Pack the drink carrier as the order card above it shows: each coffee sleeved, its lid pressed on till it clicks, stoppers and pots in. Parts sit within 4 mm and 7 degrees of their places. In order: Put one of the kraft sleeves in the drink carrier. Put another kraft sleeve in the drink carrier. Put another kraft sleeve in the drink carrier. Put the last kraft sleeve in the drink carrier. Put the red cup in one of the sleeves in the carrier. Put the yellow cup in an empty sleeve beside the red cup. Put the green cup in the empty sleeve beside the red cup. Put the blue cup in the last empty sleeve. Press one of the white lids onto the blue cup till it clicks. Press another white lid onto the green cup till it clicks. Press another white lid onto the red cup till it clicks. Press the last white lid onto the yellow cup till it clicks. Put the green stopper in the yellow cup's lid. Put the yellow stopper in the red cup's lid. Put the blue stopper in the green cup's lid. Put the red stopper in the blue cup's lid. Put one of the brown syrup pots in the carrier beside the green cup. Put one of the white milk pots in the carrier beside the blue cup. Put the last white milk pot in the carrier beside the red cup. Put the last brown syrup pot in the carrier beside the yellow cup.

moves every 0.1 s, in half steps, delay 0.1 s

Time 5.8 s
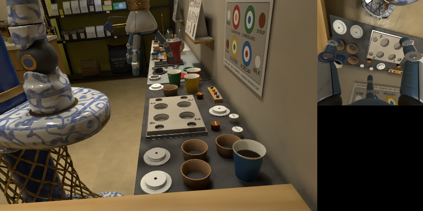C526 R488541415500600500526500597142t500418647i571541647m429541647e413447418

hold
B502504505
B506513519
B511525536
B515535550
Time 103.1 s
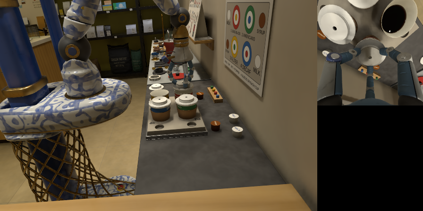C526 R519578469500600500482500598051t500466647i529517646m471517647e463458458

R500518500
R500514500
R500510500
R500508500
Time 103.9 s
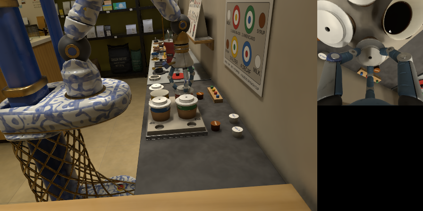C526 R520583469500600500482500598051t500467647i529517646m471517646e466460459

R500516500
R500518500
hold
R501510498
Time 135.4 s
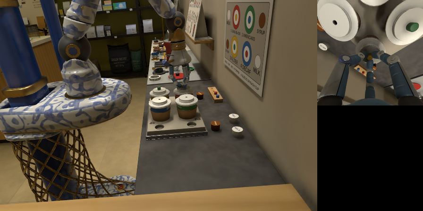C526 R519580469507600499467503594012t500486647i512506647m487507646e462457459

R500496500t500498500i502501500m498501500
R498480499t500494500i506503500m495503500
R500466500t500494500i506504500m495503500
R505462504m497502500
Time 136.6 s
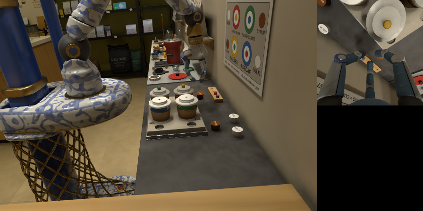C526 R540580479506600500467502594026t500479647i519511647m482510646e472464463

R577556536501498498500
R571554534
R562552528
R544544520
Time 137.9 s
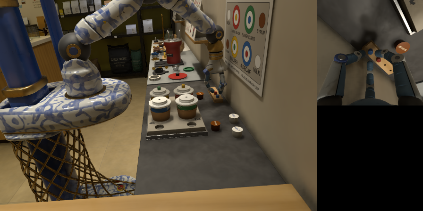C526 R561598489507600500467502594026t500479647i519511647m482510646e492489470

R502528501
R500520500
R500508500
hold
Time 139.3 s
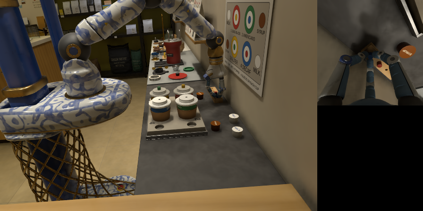C526 R561603489507600500467502594011t500487648i512507648m488507648e494492470

Rt500511493i485491490m516491490
R500498500m515492491
R500484500
R498466499t500510495
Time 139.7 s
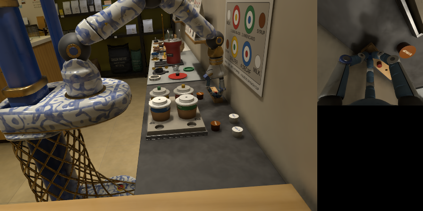C526 R561603489507600500467502594009t500488646i511506647m489506647e494492470

R494458494
R486458485
R470456466e471450486
R455452448
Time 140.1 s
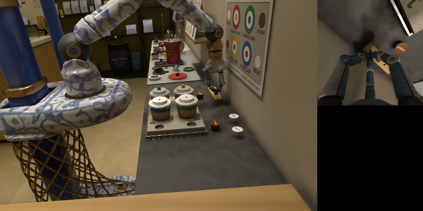C526 R559595488507600500466502594009t500488646i511506647m489506647e491486468

R444452438
R439456434
R437458431
R436458430
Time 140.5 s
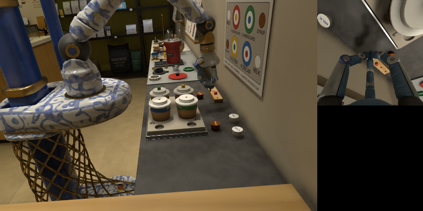C526 R548585474508600500466502594009t500488646i511506647m489506647e481472461

R436458430
R437458431
R436460429
R437466431
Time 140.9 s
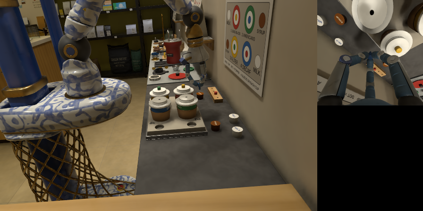C526 R534576459508600500466502594009t500488646i511506647m489506647e467460453

R447476441
R457490453
R473504469
R486512485
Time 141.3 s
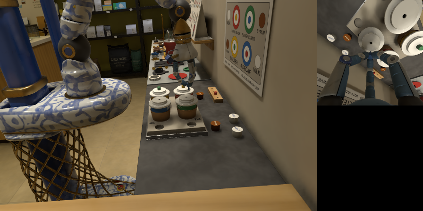C526 R522571446508600500466502594009t500488646i511506647m489506647e456454448

hold
R501502498
hold
R500500500
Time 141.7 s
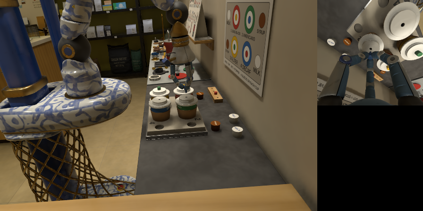C526 R520572444507600500466502594009t500488646i511506647m489506647e456454447

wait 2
R500500500
R500504500
R498508499
R498510499
R498510499
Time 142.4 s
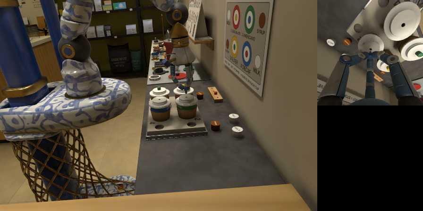C526 R520573444507600500466502594009t500488646i511506647m489506647e457454447

R500510500
R500510500
R500510500
R500510500
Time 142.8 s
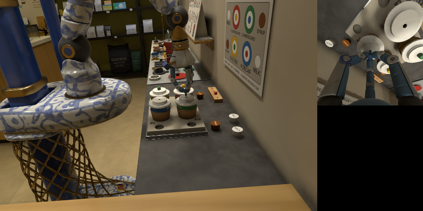C526 R520576444507600500466502594009t500488646i511506647m489506647e459455447

R500510500
R500510500
R500510500
R498510499
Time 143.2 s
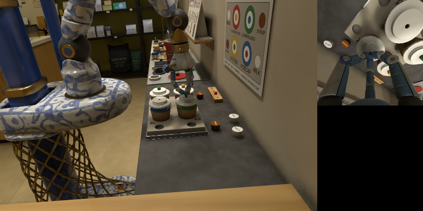C526 R520578444507600500466502594009t500488646i511506647m489506647e460456447

R498510499
R500510500
hold
hold
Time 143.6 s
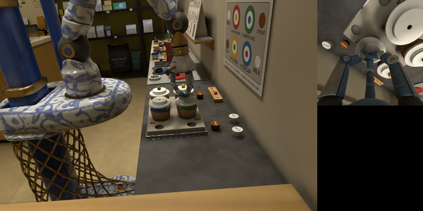C526 R520580444507600500466502594009t500488646i511506647m489506647e462457447

hold
Rt500505497i493496496m507496496
R500500500t500500501i499500500m501500500
R500498500t500499500i501501500m499501500
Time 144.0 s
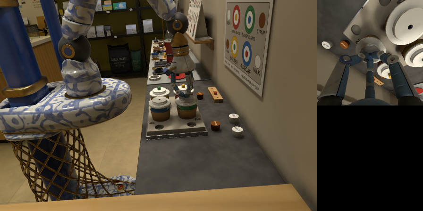C526 R520580444507600500466502594009t500487646i511506647m489506647e462457447

Rt500499500i501501500m499501500
Rt500498499i502501499m499501499
R500496500t500497499i502501499m498501499
R500482500t500492500i506504500m493504500
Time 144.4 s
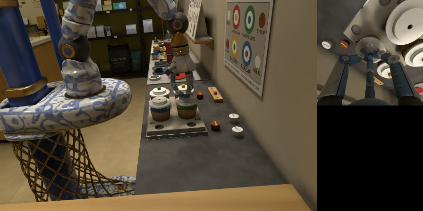C526 R520580444507600500466502594013t500485647i513507647m487507647e462457447

R501468503t500494500i506503500m494504500
R506466508m496503500
R514472520t500499500i502501500
R532486541
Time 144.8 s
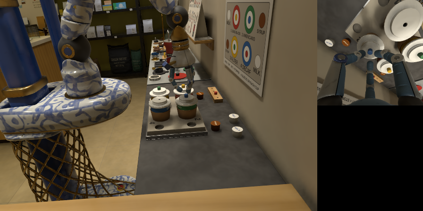C526 R520575444507600500466502594026t500479646i518510646m482511647e458455447

R544500560
R555512573e545526535
R560522581
R562530582
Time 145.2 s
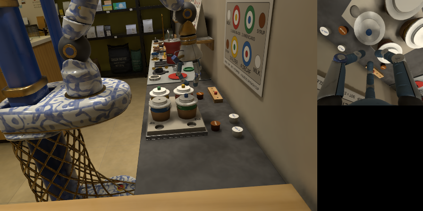C526 R530574457507600500466502594027t500478646i519511646m482511646e464458453

R559534578
R559538580
R559542580
R559544578
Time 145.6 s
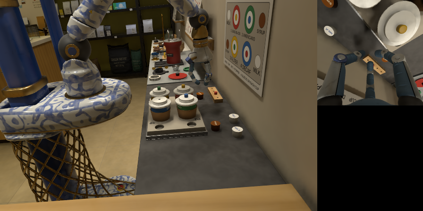C526 R543581475506600500467502594027t500478646i519511646m482511646e477468461

R557544578
R552546574
R548546564
R535538544
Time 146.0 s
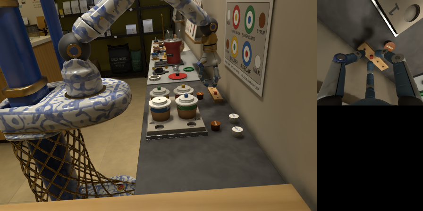C526 R555591492506600500467502594027t500478646i519511646m482511646e488483471

R519530524
R507516509
hold
hold
